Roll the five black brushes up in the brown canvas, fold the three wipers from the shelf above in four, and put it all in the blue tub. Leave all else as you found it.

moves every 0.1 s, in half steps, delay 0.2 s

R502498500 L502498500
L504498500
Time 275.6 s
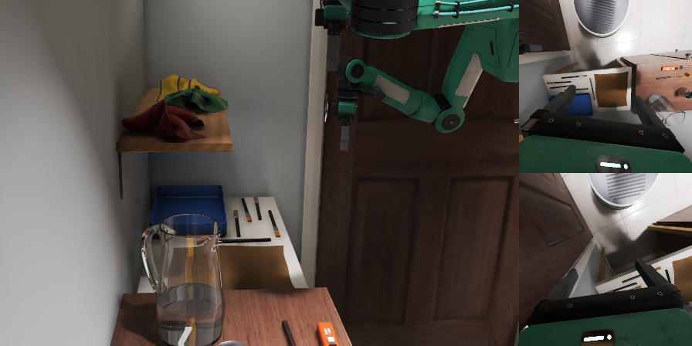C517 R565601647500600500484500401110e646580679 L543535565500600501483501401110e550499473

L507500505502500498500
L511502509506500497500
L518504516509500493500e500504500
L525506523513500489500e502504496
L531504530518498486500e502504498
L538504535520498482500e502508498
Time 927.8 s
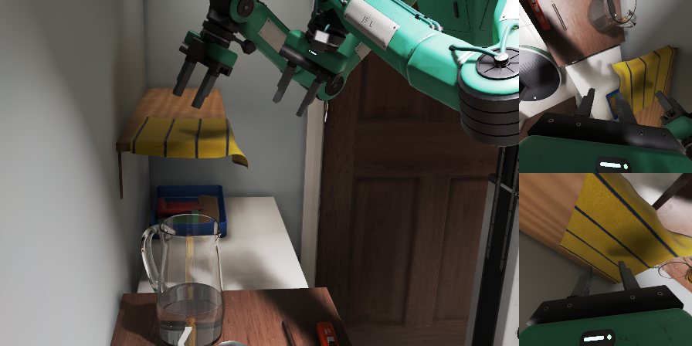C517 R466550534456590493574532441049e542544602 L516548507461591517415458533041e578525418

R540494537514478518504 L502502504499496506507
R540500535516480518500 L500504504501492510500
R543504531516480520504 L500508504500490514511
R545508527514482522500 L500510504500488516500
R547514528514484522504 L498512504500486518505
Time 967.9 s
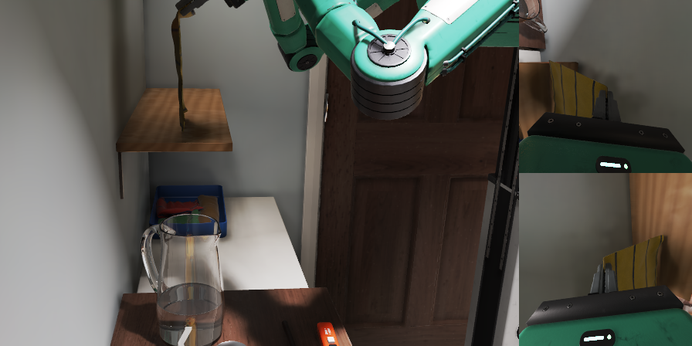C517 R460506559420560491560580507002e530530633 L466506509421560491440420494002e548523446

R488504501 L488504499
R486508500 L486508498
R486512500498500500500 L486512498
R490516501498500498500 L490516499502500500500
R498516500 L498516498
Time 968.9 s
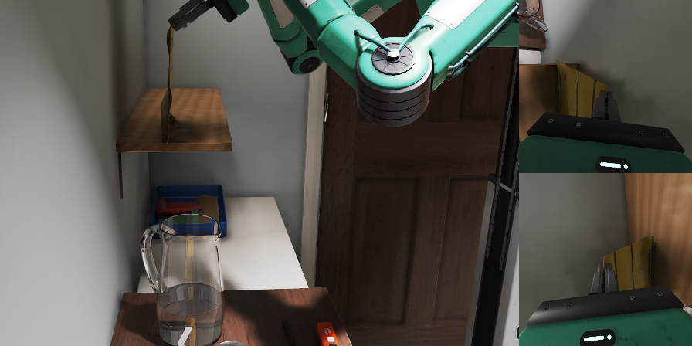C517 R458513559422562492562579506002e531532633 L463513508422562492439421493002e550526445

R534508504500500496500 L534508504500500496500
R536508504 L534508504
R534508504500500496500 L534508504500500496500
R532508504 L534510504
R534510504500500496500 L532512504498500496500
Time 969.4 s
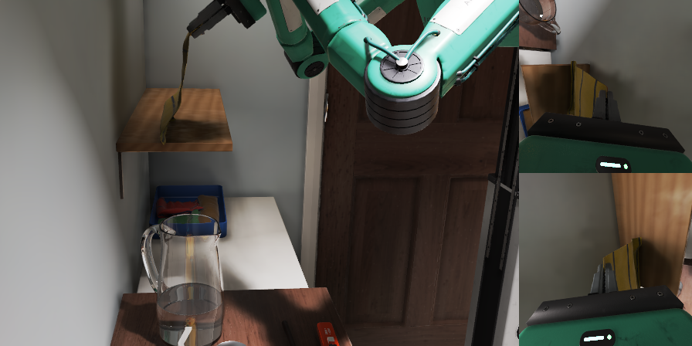C517 R466516560424564492564577506002e535535634 L472516509424564492436423493002e553528444

R534512502500500496500 L534512504500500496500
R532512504500500496500 L532512504500500496500
R532514504500500496500 L532512504500500496500
R532514504501500494500 L532514504501500494500
R530514504501500494500 L532514504501500494500
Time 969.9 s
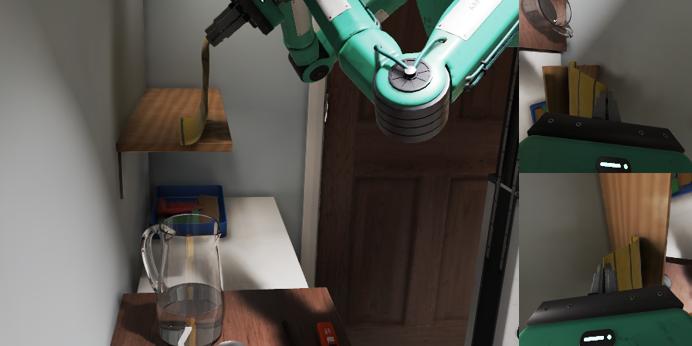C517 R475519561426567492567574506002e538538636 L480520510426567492434426493002e556531443

R530516504501500494500 L530516504501500494500
R530516504501500494500 L530518504501500494500
R526514503501500494500 L526514503501500494500
R522512503501500494500 L520510502501500494500
R516508502 L516508502
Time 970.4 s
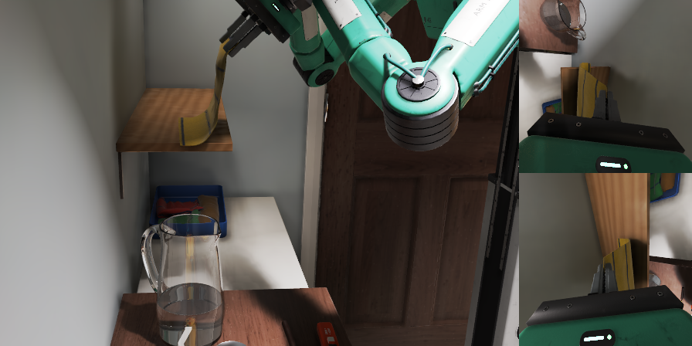C517 R482524562430571493571570507002e541541637 L488524510430571493429430492002e560534443

R512506501500500498500 L512506503500500498500
R508502501500500498500
L504500500
hold
hold
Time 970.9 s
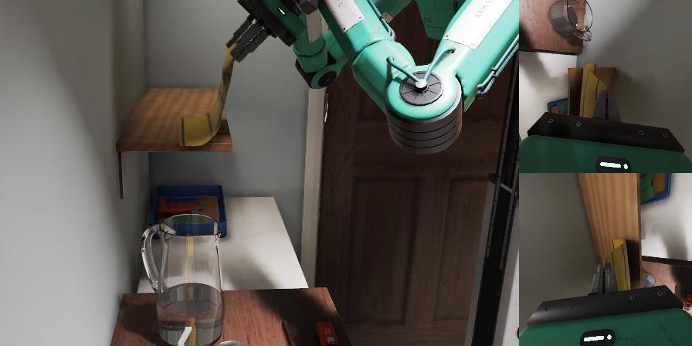C517 R485526562433573493573568507002e543542637 L490526511432573493428431492002e561535443

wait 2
R506500501 L508500501
R512502499 L512502499498500498500
R516506500502500498500 L514506498498500496500
R518510498502500496500 L516510498500500496500
R522516499501498494500 L518516498501500494500
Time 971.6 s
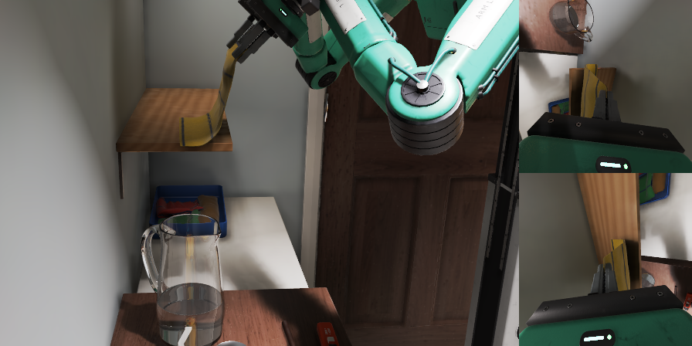C517 R486527562433573493573568507002e543543637 L492527511432573493427432492002e562535442

R524522499501498492500 L520522500501500492500
R522526503501500492500e517516496 L522526503501500490500
R520530502501500490500e519516496 L522530503501500490500
R520530502501500490500 L520530502501500490500
R520530502501500490500 L518530502501500488500
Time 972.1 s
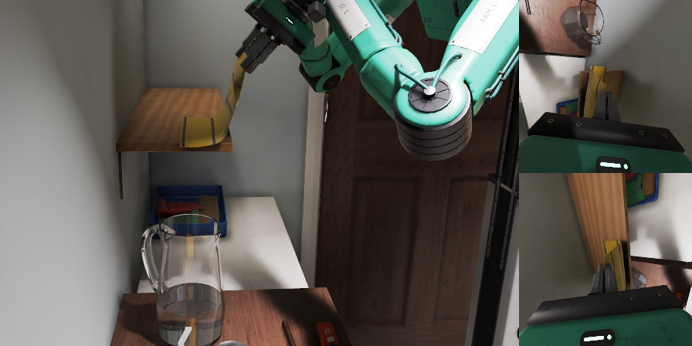C517 R491532561437577493577563508002e546545636 L496532510437578494423437492002e565537442

R518530502501500490500 L518530502501500488500
R518530502501500488500 L518530502501500490500
R516532502501500488500 L516532502499500490500
R512530501501500490500 L512530501499500490500
R508526503501500490500 L508526503501500490500
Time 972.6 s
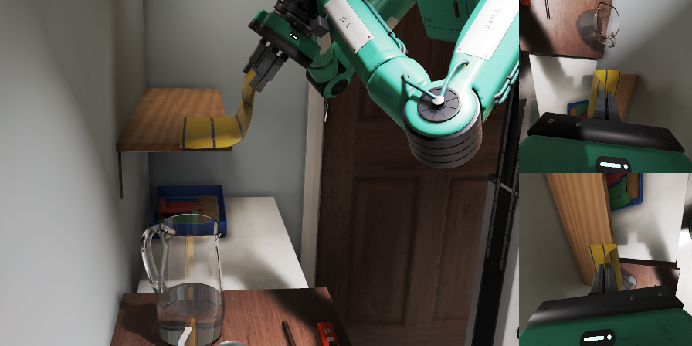C517 R496541562445583494583555509002e550548637 L501541511445583494417445491002e568540442

R506524503501500492500 L506522503501500492500
R504516500501500494500 L504516500501500494500
R502510500501500494500 L502512500501500494500
R502504500
hold
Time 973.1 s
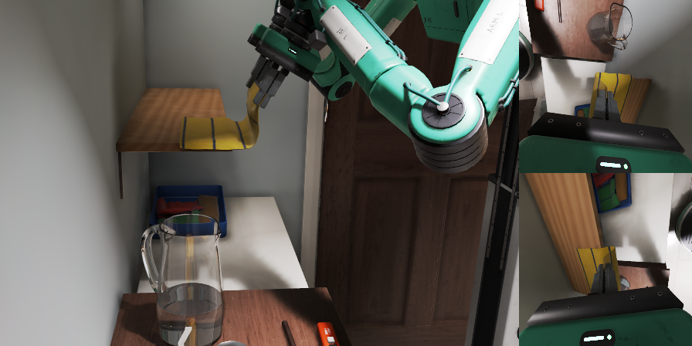C517 R497548562452588495587548510002e553550637 L502548511452588495413452491002e570542442

hold
R502498502
hold
R500498500 L500498500
R496498500500500498500 L496498500500500498500
R490498501501500494500 L490498501501500494500
R484498500499500490500 L484498500501498490500
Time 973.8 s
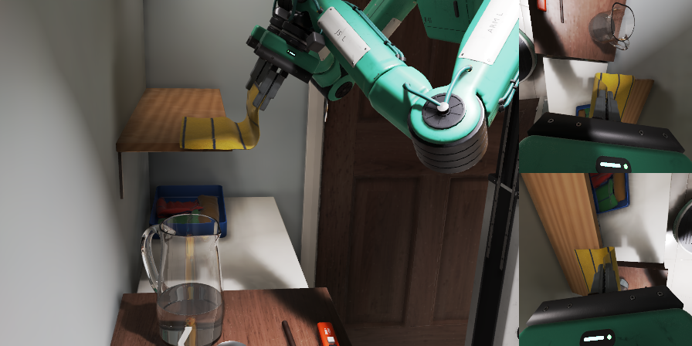C517 R497549562453588495588547510002e553550637 L502549511454588495412453491002e570542442

R478498499499500488500 L480498500501498488500
R472498501502502486500 L474496499502500486500
R470498500502502484500 L472496499504500486500e469482510
R470498498502500484500 L472498499504500484500e464470500
R470500498502500484500e462470496 L472500497502500484500e461462493
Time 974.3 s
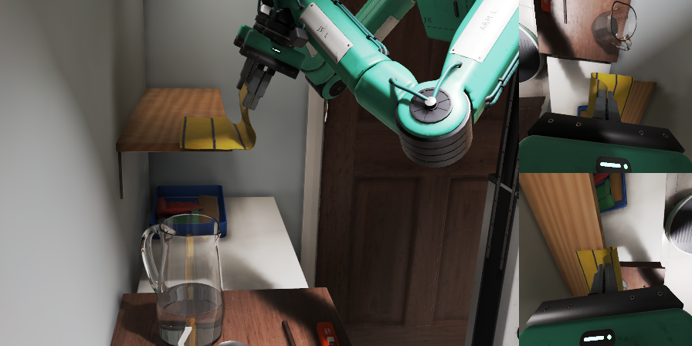C517 R491549562462593496592538509002e549548633 L497549511463593496408462490002e565540446

R472502499502500484500e457462509 L472502497502500484500e461460491
R472504501500500484500e457460509 L472504497502500482500e462458494
R472506499500500482500e461460503 L472506497502500482500e464458496
R472508499502500482500e462460502 L472508497502500482500e466460498
R474510499502500482500e462460500 L474512497502500482500e466460500
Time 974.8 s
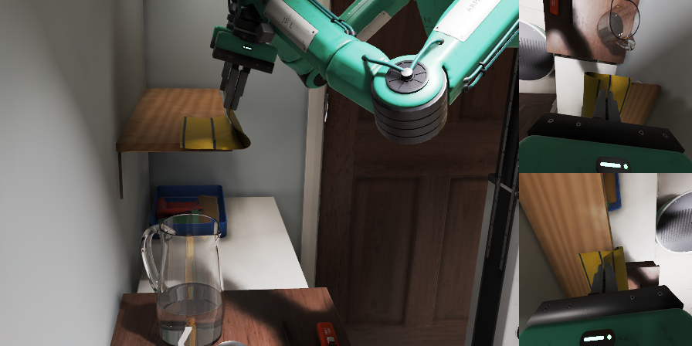C517 R482550561477597498597523510002e539540632 L488550510478597498403477490002e555530444

R474514499500500482500e464460500 L476514497502500482500e469468506
R476514499500500482500e466460496 L476514497502500482500
R478516499502500482500e469462492 L476516497502500482500
R478520497502500484500e471462491 L478518497502500484500
R480520498502500486500e473464491 L480520498502500486500
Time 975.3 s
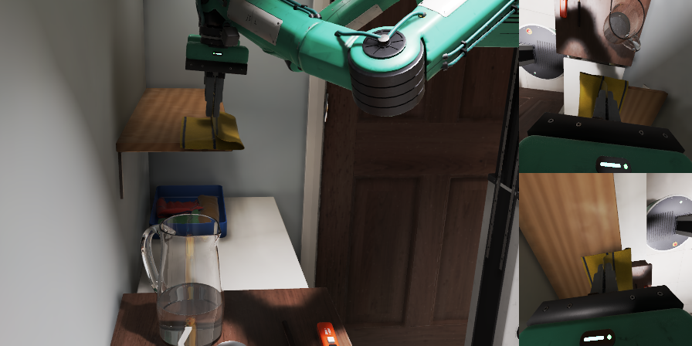C517 R474554561495600499599505510002e529529633 L480554509495600500401495489002e547522445

R480520498502500486500e475464489 L480522498502500486500
R484520498501500488500e478470485 L484520498501500488500
R486518500499500490500e482476486 L486518498501498492500
R490514501499500492500e488484486 L490514499501500494500
R494508499500500496500 L494508499500500496500
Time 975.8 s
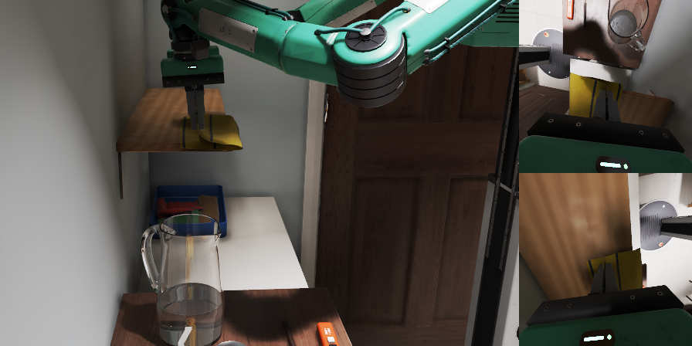C517 R468560560509600501599491510002e522520631 L474560508510600501401510489002e542520452

R498504500 L498504500500500498500
hold
hold
hold
hold
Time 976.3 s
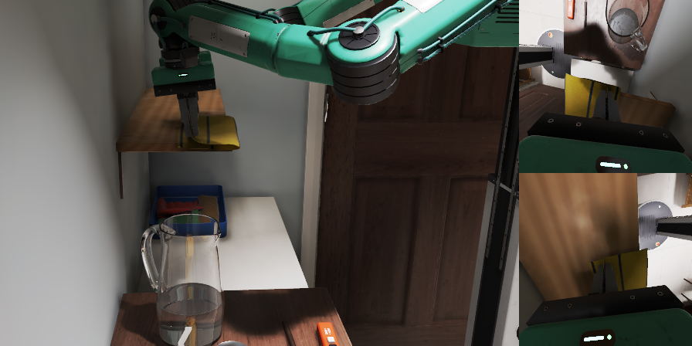C517 R466563560513599501599487510002e521518629 L472563508513599502401513489002e541520454

L502500500
R502500498500500500510 L502500500500500500510
R502500498500500500506 L502500500500500500506
R502500498 L502500502
R502500498500500500507 L502500502500500500505
R502498500500500500513 L502498502500500500513
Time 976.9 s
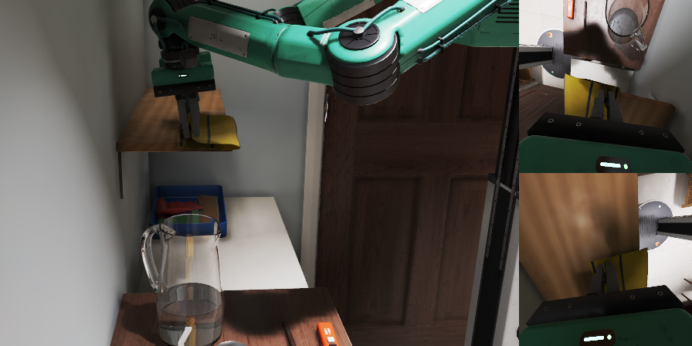C517 R466563560513599501599487510006e521518629 L471563508513599502401513489006e541520454

R502498500 L500498500
hold
R502498500 L502498500
hold
hold
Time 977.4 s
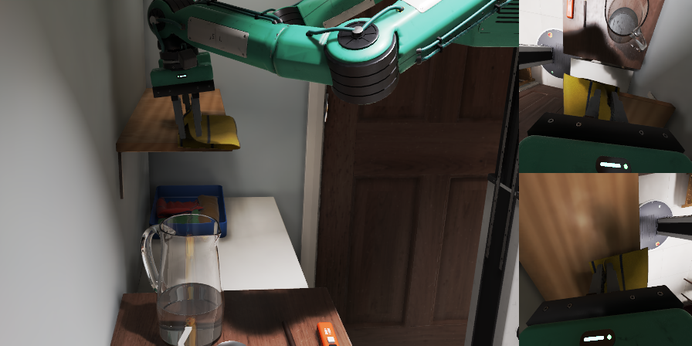C517 R466563559513599501599486510006e521518628 L471563508513599502402514489019e541520455

R502496500500500500504 L502498500500500500504
L502496500
R500494500 L502492500
R500488502500500502500 L500486500498500502500
R500482502500500504504 L498482498498500504504
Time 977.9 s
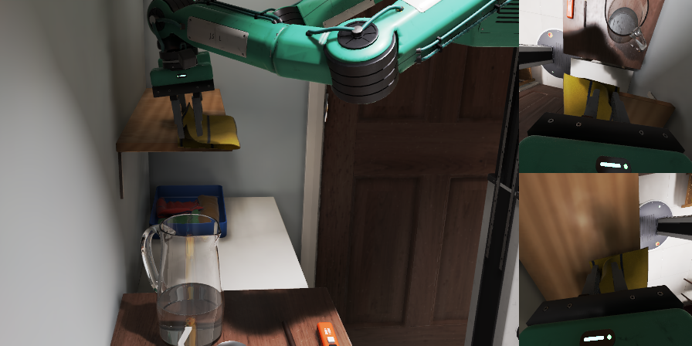C517 R465563559514599501599486510023e521518628 L471563508514599502402514489023e541519455

R498478502500500504500 L498478498500500504500
R496474502500500504503 L498474498499500506503
R496468502499500506500 L496470498499500508500
R496468502499500508500 L496468498499500508500
R496470504499500508500 L498470498499502506500
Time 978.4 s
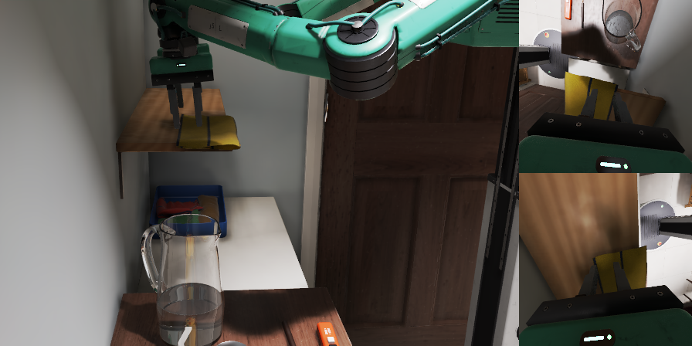C517 R464558560510599501599490510030e520517629 L470558508509600501401509489030e540518454

R498476504499500506500 L498476496499500506500
R500482504500500504500 L498482496
R500488502500500504500 L500486498500500504500
R500492502
hold
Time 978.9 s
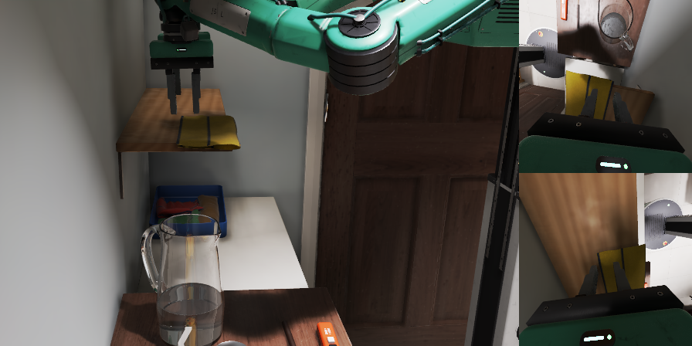C517 R463552560505600500599495510030e519514631 L468552507504600500401504489030e540516452

hold
hold
R506498501500500502500 L502498498502504500500
R508496501500500504504 L504498496504508502500
R508496501500500504500 L507498495505514505500
R510496501499500506500 L507496493509518505503
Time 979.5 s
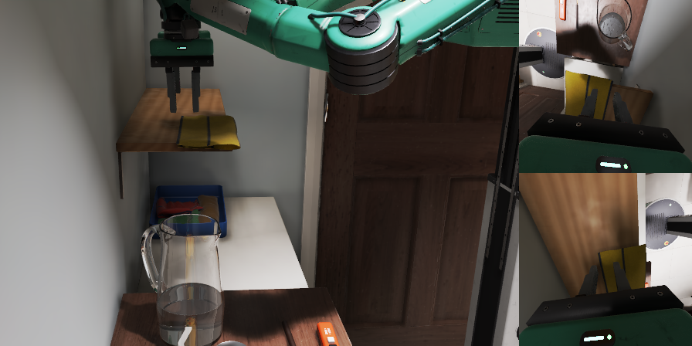C517 R463551560503600500599497510030e519514632 L468551507503600501401503491030e540515451

R514494504501500508500 L505496491511524505500
R514494504501500510503 L507498489513528508500
R514492504499500510500 L507498489515528508500
R514492504499500510500 L507496489515528508500
R514492504499500510500 L507496489513528508500
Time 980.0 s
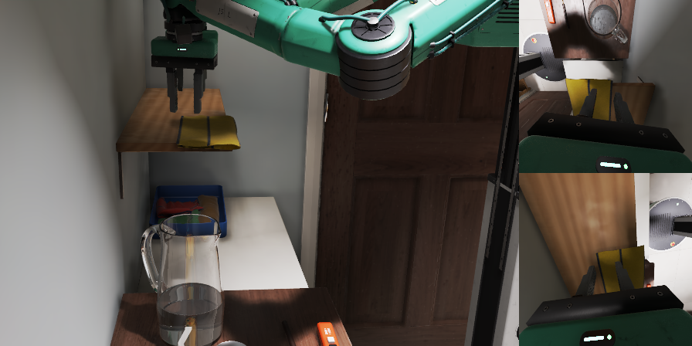C517 R465550561496600500599503510037e521516635 L469551504499600510401498510033e544517445

R516494504499500510503 L507498489513528508500
R516494504499500510500 L507498489515528508500
R516494504499500510500 L509500489515528510500
R516496504499500510500 L509502491515528512500
R518496504499500508500 L509502491515526512500
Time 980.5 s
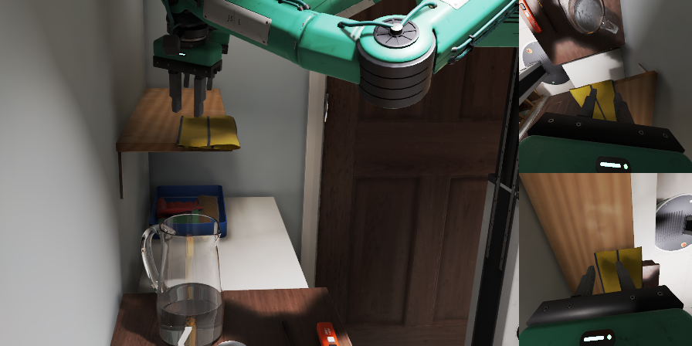C517 R468549562487599499599513510040e523517640 L470551501497597524407488535033e549518438

R520496504499500508500 L511504493514524514500
R522496505499500508503 L511508495514524514500
R522496505499500508500 L511510495516524516500
R522496503499500508500 L511510495516524516500
R524498503501500508500 L513510495516524516500
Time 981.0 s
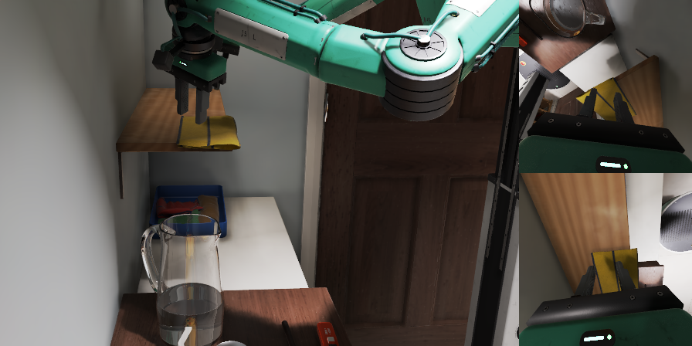C517 R473548562479598498597522510040e525519644 L472552499493592539421471554033e556521433

R522498503501500508504 L513510495516524516500
R522498503499500508500 L513510495516524516500
R522496505499500508500 L511510495516522516500
R524496505499500508500 L510510497516522516500
R524496503499500510500 L510510497516524518500
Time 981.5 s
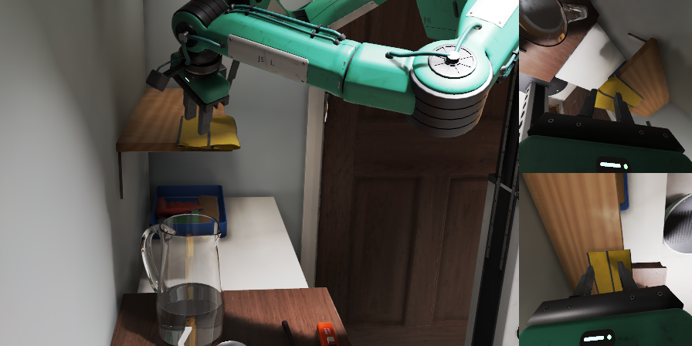C517 R478547563471596498595529510044e528521648 L475556497491583555441451564033e564525429

R528500503499500510500 L510510499516522518500
R532502506499498510500 L512512501516520518500
R538502506499500512500 L510512503518520518500
R542504505498500514500 L509514505518518518500
R548508506498500516500 L509514509520516520500
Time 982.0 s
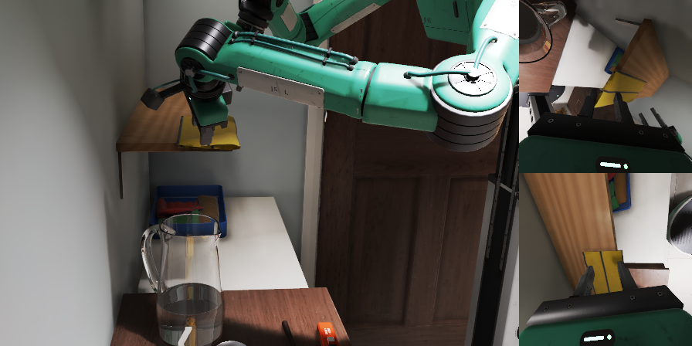C517 R485547564462593496592538510044e531523652 L477559496491571569464433565033e570530428

R552510506498500518500 L509514511520514520500
R547510508498500516500 L507512511518512518500
R539508507499500512500 L505510509514510516500
R530506504499500510500 L505508509511508511500
R522504503499500508500 L504506504507506507500
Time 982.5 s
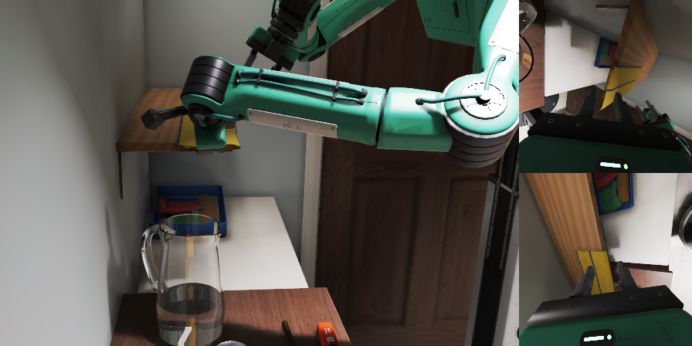C517 R497549565449586495585551509044e538527657 L479563498491556583487417554033e575536431

R514502504 L504502502504502504500
R506498503
hold
hold
hold
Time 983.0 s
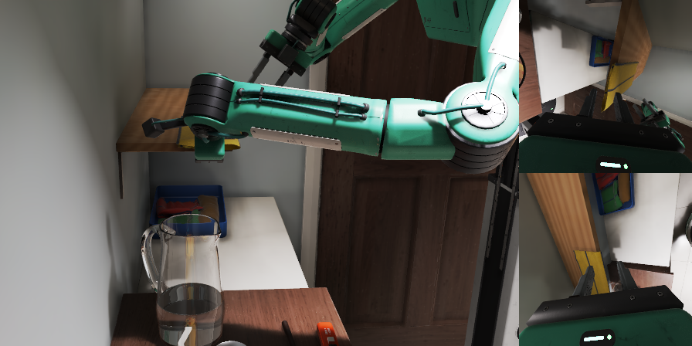C517 R502551566444583494582556509044e540529659 L480565499491550586494413550033e576539433

hold
L501500506500500500505
L501500510500500500507
L502502516
L502502520
L501504524500502500500
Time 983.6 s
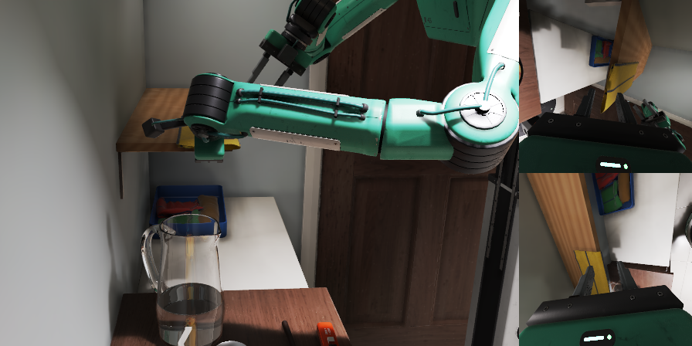C517 R502550566444583494582556509044e540529659 L479565500491550586494413550040e576539433

L499502528
L499502528
L499500526500500500497
L500498520
L502498514500500500496e492496503
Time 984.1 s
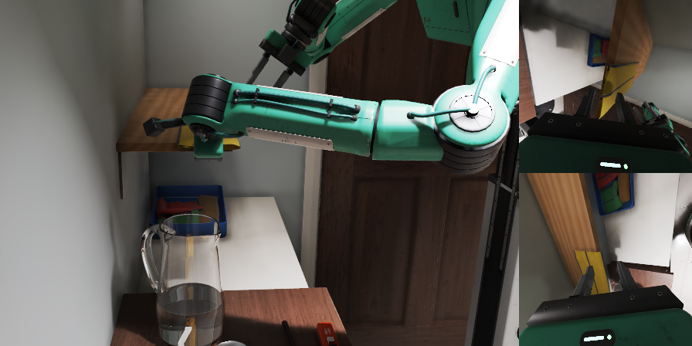C517 R502550566444583494582556509044e540529659 L479566507492550586495413550040e574540437

L503498508
L502496504500500502494
hold
L502496500500500500494
L504496498
